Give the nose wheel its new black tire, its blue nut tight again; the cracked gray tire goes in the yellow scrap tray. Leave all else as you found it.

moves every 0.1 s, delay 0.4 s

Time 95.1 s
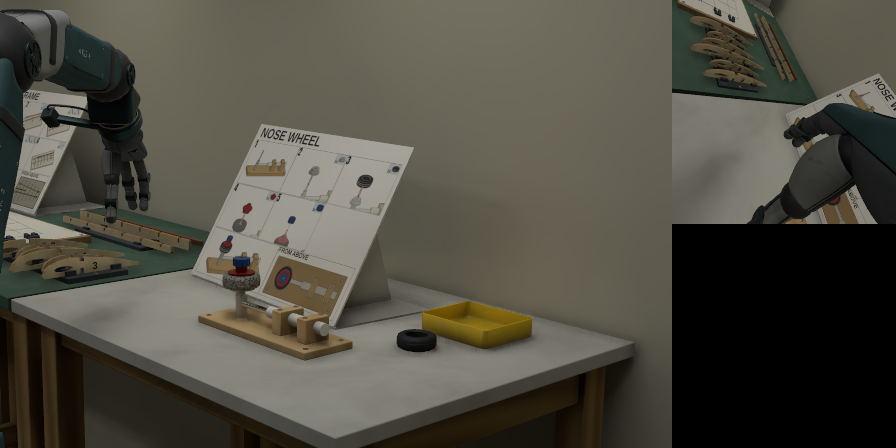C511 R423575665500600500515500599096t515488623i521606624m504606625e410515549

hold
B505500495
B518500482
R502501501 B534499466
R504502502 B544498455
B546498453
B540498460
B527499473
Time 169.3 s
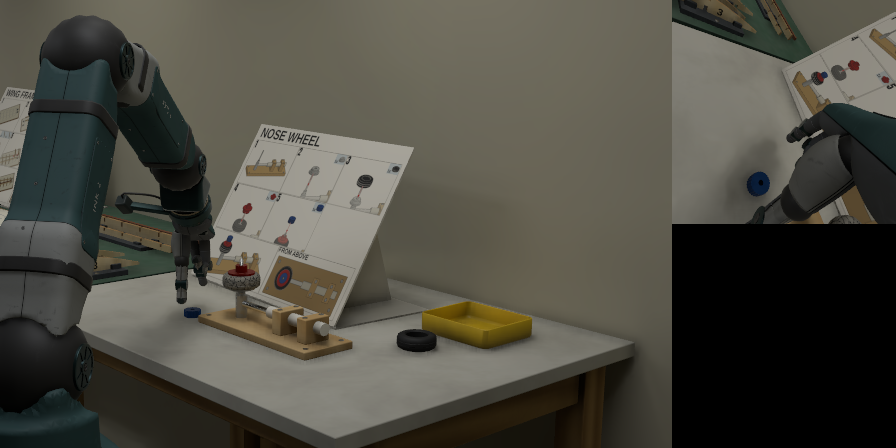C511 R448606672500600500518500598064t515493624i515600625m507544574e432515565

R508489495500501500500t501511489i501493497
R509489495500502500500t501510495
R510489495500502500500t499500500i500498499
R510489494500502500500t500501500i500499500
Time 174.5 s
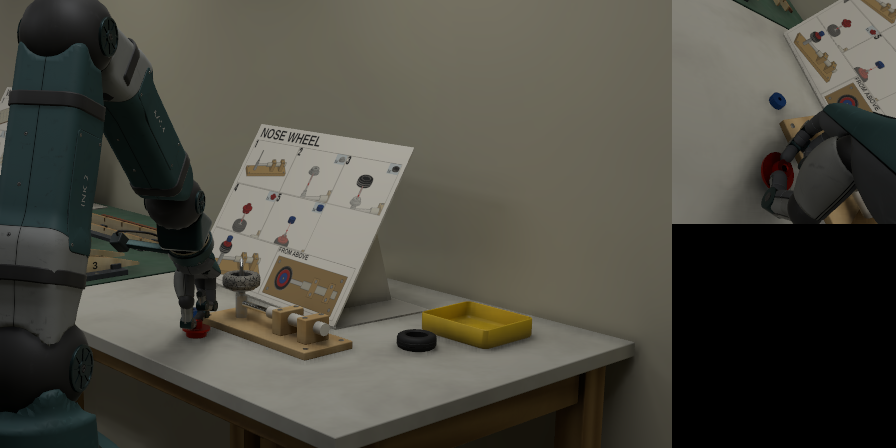C511 R452615644500600500525500597008t518530607i518562608m507544566e431509548

R500498500
R500487500m500500503
R500478499
R500484499
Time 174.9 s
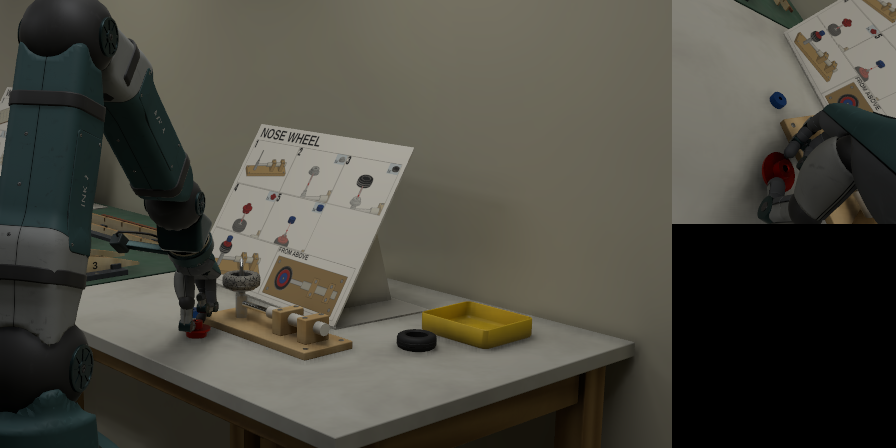C511 R452615644500600500525500597016t517525607i517568608m507544571e431509548

hold
hold
hold
R500499500
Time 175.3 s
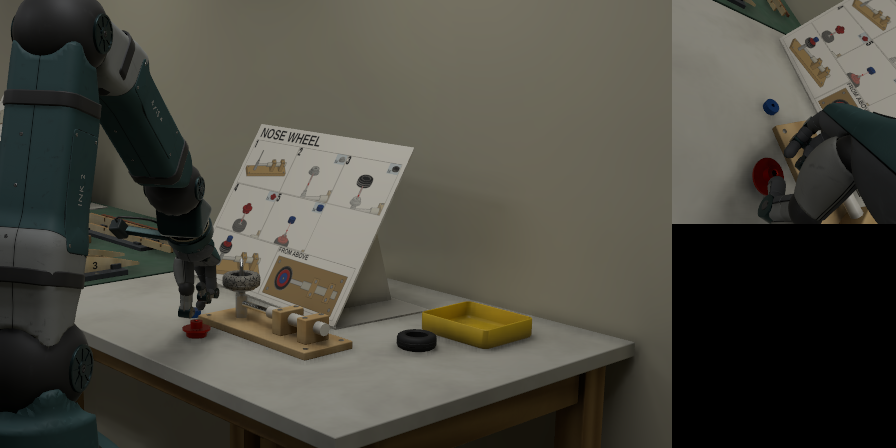C511 R452609644500600500525500597016t517526606i517568608m507544574e430508545

Rt500498504i499504506
Rt501488514i498515515
Rt500474517i498528516
Rt500469512i499531508
Rt499475503i501519501
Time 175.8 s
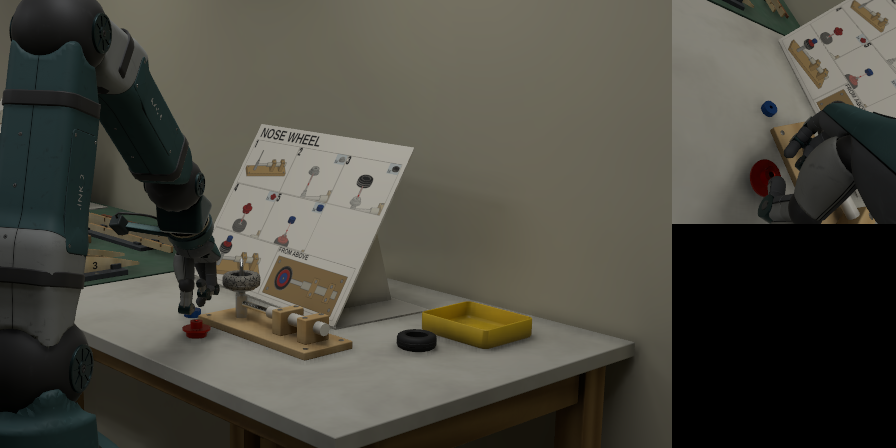C511 R452609644500600500525500597017t517525607i517569609m507544574e430508544

Rt498487499i501508499
hold
hold
R495494512500498500500t499505501i500495501
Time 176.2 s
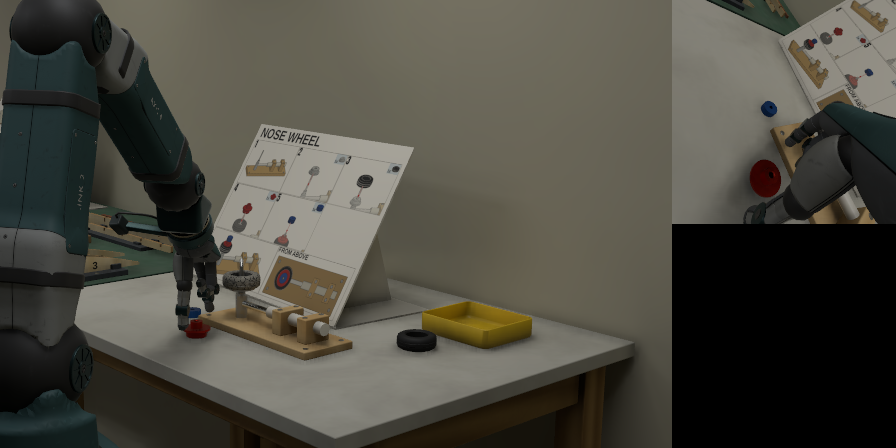C511 R452609644500600500525500597066t517493625i515604624m507544574e430508544

R489487525500496500500t500513501i500487501
R489481534500496500500t500515501i500488501
R493476537500497500500t500511500i500492499
R504472530500500500500t500502500i500501500
